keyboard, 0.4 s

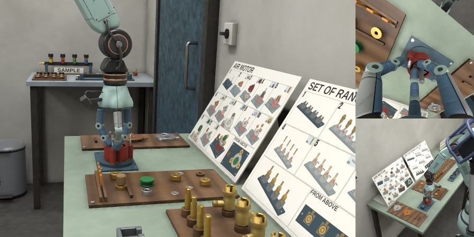R -149 303 1062, 2 100 -2, -26 2 97, 22, tips 0 -34 147, 14 7 148, -8 4 147. Base. Camera 364, 1 22 98, 100 -4 0

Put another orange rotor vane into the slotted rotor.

> a1 r6 x5 index -6 -1 -3 middle -4 2 0
